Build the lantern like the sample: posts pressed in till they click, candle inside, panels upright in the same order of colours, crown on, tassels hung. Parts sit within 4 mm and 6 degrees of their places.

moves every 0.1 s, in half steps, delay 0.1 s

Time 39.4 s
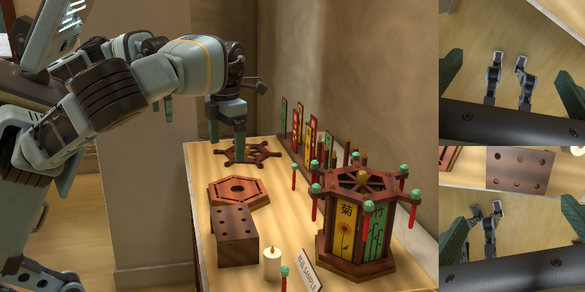C524 R499599475501600501546500411110e452546413 L449612575501600500545500411110e390569625

hold
R500494500 L500494500e504508500
R500480500e494476502 L500480500e506510500
R498464500e490456502 L500464500500500498500e506500498
R498448500500500498500e488444504 L500450500e504486496
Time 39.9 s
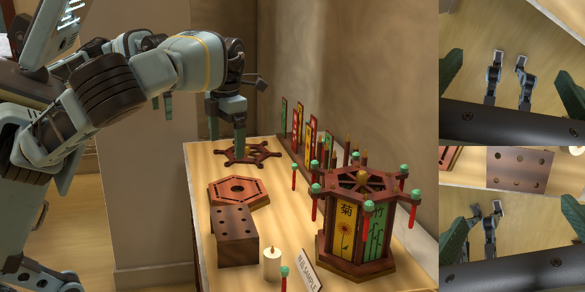C524 R499596475501600501546500411110e452544414 L449609575501600500545500411110e391571625

R498442500e488444504 L498442500e504478492
R500446500e490446504 L498446500502500500500e504474490
R500450498502500500500e490448504 L500450500e500468490
R500458500e492452504 L502458500e498468492
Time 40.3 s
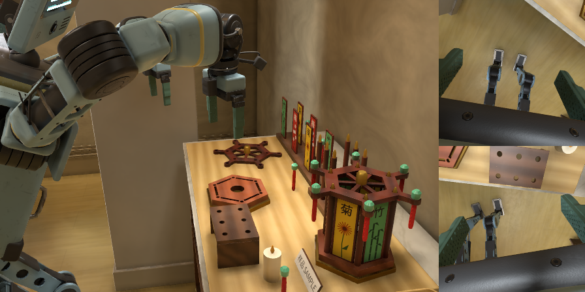C524 R499584475502600501546500411110e449532415 L449597575502600501545500411110e392566624

R500464500500500500500e496456504 L500464500e496472492
R502466500e496454506 L500466500e496472492
R502472500e496454508 L500474500e494474490
R502490500498500502500e502468508 L500490500498500502500e496488492
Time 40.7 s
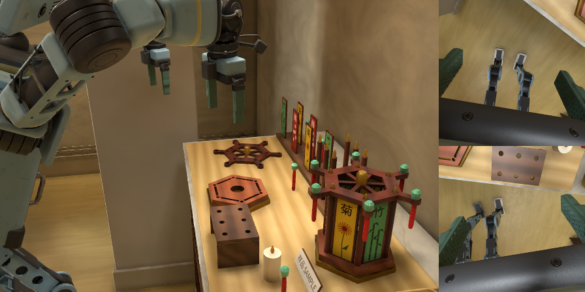C524 R499576475502600501546500411110e448522416 L449589575502600501545500411110e391559622

R502502502 L502502500e498500496
Le500508500
hold
hold
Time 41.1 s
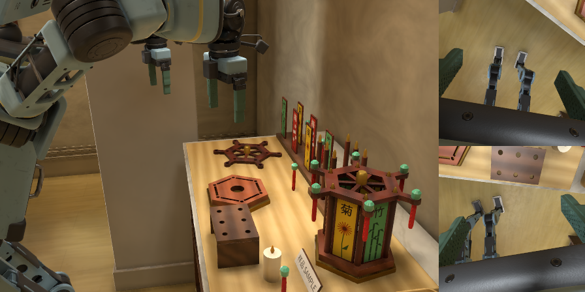C524 R499576475501600500546500411110e448518417 L449589575501600500545500411110e391559621

hold
B501498502
B506494509
B513488519
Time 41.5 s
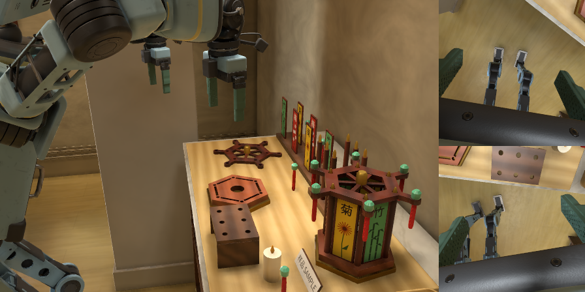C524 R499576476501600501546500411110e449518417 L449589575501600500546500411110e391559621

B519481529
B525475537
B530471544
B533468548
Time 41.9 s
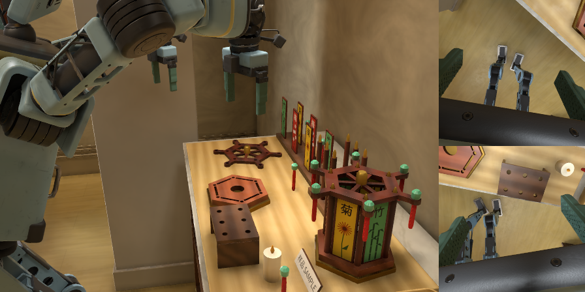C524 R513576486501600501554500416110e465518422 L454589581501600500554500416110e391559621

B534467550
B534467551
R500500500 B533469549
B530471544
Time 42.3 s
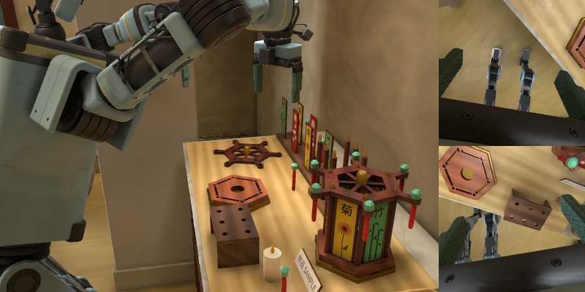C524 R533576505501600501566500425110e494518434 L460589590501600500566500425110e392559620

B526475538
B520480531
B514486522
B507493512
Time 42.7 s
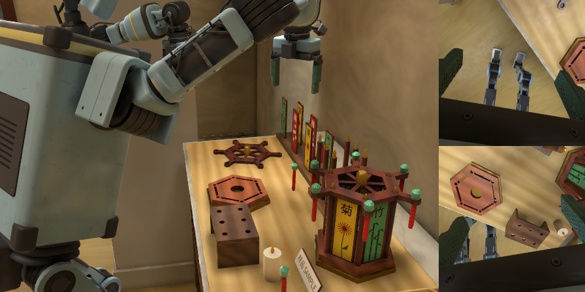C524 R546576521500600501574500433110e517518448 L465589598501600500573500432110e393558620

hold
hold
hold
hold
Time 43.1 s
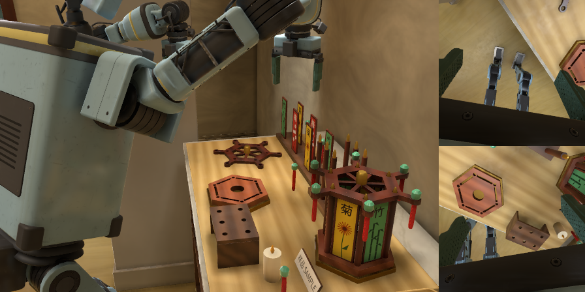C524 R546576523501600501575500433110e520518450 L464589599501600501574500433110e393558620

hold
hold
L498500500
hold
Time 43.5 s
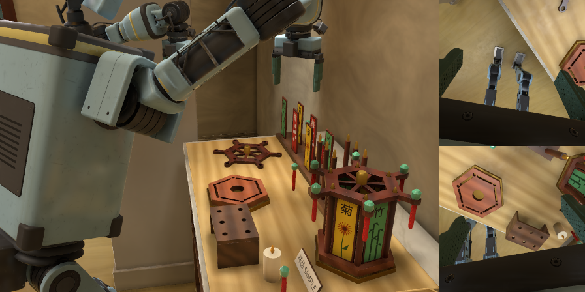C524 R547576523501600501575500433110e520518450 L464589599501600501574500433110e393558620

hold
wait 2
R500498498
R502496492500502500500
R504492488502502500500
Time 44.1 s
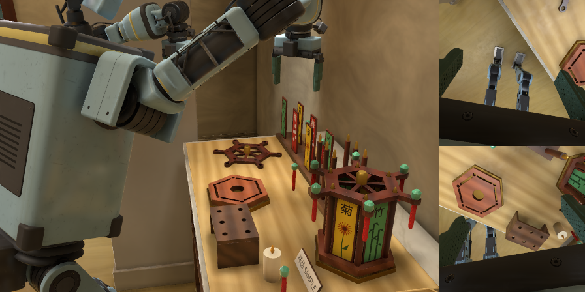C524 R547576523501600501575500433110e520518450 L464589599501600501574500433110e393559620

R506490484502504500500
R508488478504504500500
R508486472504506502500e494500472
R508484468504506502500e492498470
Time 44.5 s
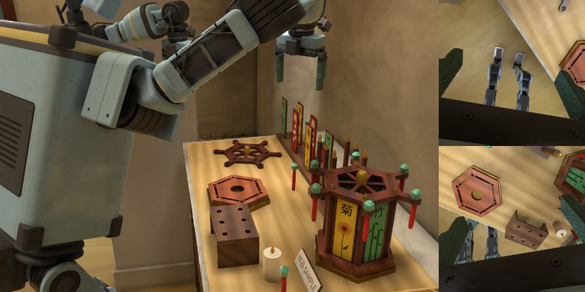C524 R548573519501600503573502431110e520519446 L464589599501600500574500433110e393559620

R510482464504506502500e492502466
R510482462506506502500e492506460
R508482458506508502500e493510456
R507482454508508504500e491512452
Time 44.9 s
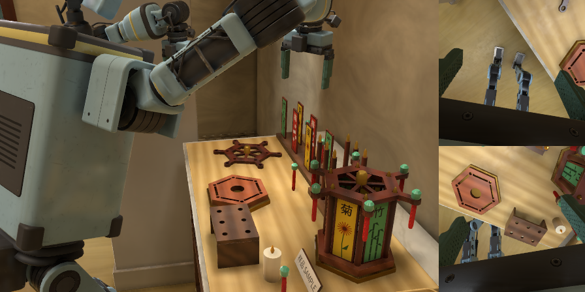C524 R550570511499600507569506428110e518519439 L464589599501600500574500433110e393559620

R507484452508508506500e491516450
R505486452510506506500e491520450
R501488452510506506500e491524448
R499492452510506508500e493530450
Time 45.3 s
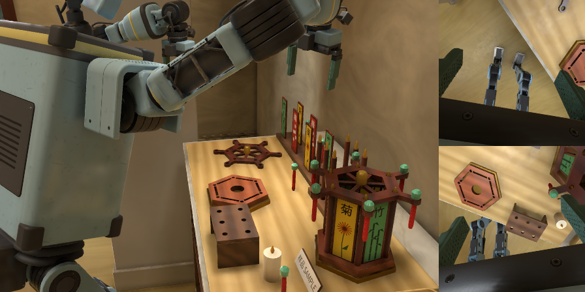C524 R551566501496599514565514425110e516523428 L464589599501600500574500433110e393558620

R497494454512504508500e493534450
R492498458514502510500e493540452
R490500462514502510500e495546454
R488504466514500510500e498550460
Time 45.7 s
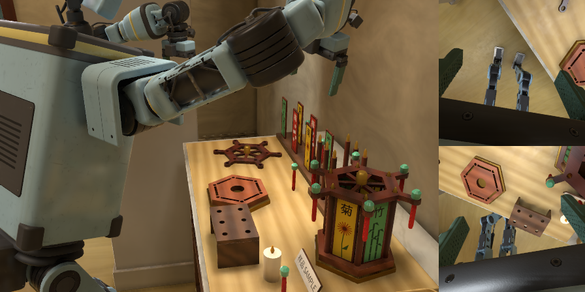C524 R550565491490596524561525425110e514530417 L464589598501600500574500433110e393559620

R484506472514496512500e500554464
R480510480516494512500e504560472
R480510486516490512500e504558478
R478510494516488512500e508560486
